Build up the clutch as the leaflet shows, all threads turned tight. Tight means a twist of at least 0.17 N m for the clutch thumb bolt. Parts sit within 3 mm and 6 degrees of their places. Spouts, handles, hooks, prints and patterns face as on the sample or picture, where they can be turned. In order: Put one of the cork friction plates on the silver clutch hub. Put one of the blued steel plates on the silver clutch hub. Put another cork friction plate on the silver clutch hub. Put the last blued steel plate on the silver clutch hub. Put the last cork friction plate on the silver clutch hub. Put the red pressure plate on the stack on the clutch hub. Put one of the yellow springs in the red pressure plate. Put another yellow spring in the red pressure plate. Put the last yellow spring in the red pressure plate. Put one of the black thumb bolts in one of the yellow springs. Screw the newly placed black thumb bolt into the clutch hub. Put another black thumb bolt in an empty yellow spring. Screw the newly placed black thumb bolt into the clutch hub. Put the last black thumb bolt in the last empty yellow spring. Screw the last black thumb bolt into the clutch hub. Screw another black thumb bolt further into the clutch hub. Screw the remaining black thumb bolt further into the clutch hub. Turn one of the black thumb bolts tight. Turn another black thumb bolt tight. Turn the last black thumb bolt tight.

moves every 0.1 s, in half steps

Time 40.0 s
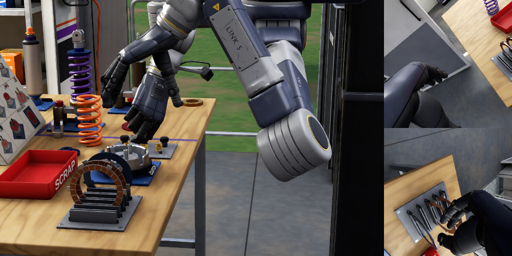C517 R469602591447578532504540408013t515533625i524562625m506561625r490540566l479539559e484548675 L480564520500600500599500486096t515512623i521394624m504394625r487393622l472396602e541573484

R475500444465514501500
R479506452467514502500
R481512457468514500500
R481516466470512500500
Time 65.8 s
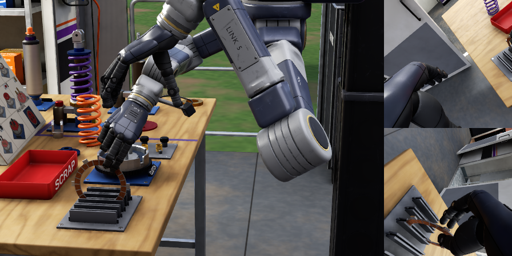C517 R456616582451587508486501401014t515532625i524561626m506562625r490540566l478539559e494574681 L480564520500600500599500486096t515512623i521394624m504394625r487393622l472396602e541574485

hold
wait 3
Rt500505500i500495500m500496500
Rt500506500i500494500m500495500
R499500502i500493500m500495500
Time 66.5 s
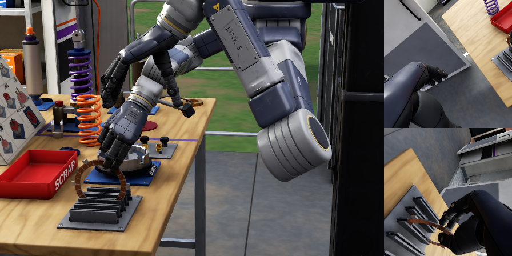C517 R456616582451587508486501401008t515535625i524557626m506559625r490540566l478539559e494574681 L480564520500600500599500486096t515512623i521394624m504394625r487393622l472396602e541574485

Rt500505500i500493500m500495500
R502498501t500505500m500495500
Rt500502500i500497499m500495500
Rt501506498i499494498m500498499
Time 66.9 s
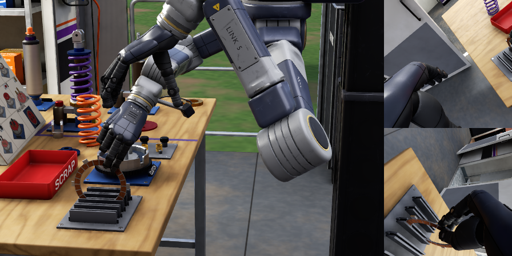C517 R456616582451587508486501401000t515538625i524553626m506554626r490540566l478539559e494574681 L480564520500600500599500486096t515512623i521394624m504394625r487393622l472396602e541574485

Rt502515494i498491496m500496496r500501498l501500498
Rt503524490i497490496m499493495r500500497
Rt503525489i497489496m499493496l501500497
Ri497489495r500500497
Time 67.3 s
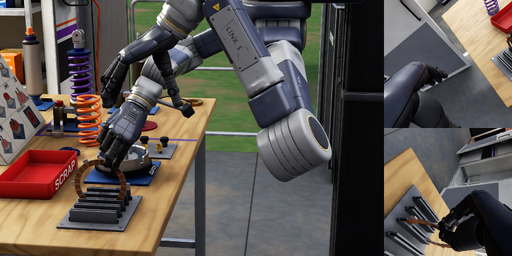C517 R456616582451587508486501401000t515539625i524551626m506552624r490540563l479539557e494574681 L480564520500600500599500486096t515512623i521394624m504394625r487393622l472396602e541574485

R503492503r500500497l501500498
R503484503r500500497l500500498
R501474503
R503464503r500500497l500500498
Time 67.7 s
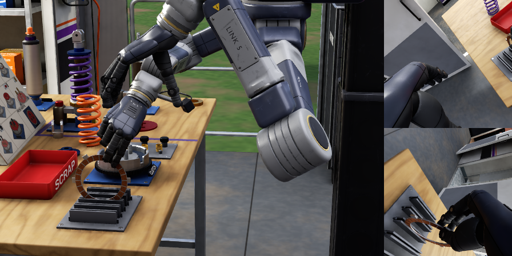C517 R456612582451587507486501401000t515540624i526552626m506552624r490540560l479539555e493573681 L480564520500600500599500486096t515512623i521394624m504394625r487393622l472396602e541574485

R506452511
R509444521r500501497l500501498e492468518
R512446533504498502500e494462526
R517450542509496499500
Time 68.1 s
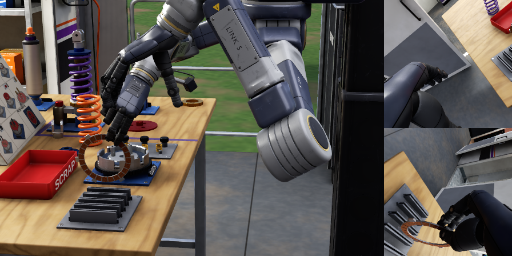C517 R458601588450586509487503401000t515540624i525551626m506554625r491541557l479540552e492566685 L480564520500600500599500486096t515512623i521394624m504394625r487393622l472396602e541574485

R519462549517492501500i495488495m500491495r499501499l500501499
R519472549523490501500
R521480550529488499500
R521486550532486500500r500502499l500501499
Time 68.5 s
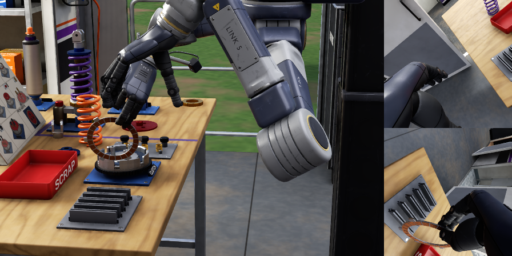C517 R462595599449583520496521402000t515540624i524552626m507553624r490541557l478541552e491557690 L480564520500600500599500486096t515512623i521394624m504394625r487393622l472396602e541574484

R521488550534486501500
R523488549534486501500e492448503
R523490549534484501500
R521492550535484499500
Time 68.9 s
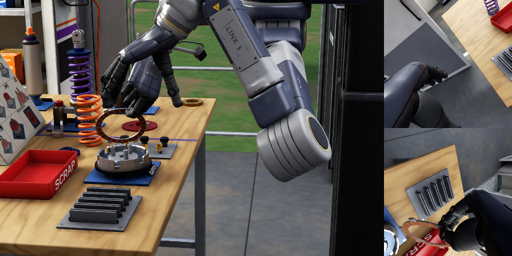C517 R466593610444576534507546411000t515540624i524552626m507553624r490543556l478542551e490547691 L480564520500600500599500486096t515512623i521394624m504394625r487393622l472396602e541574484

R517498548533486498500
R511506546532486500500
R507518546534486501500
R503526546534486501500
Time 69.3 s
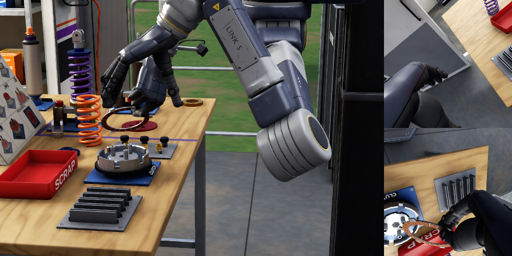C517 R467595621440565546516567427000t515540624i524552626m507553624r490543556l478542551e490541691 L480564520500600500599500486096t515512623i521394624m504394625r487393622l472396602e541574484

R499530545534486501500
R497532544532486500500e496484494
R497532544532484500500
R498534542534484501500
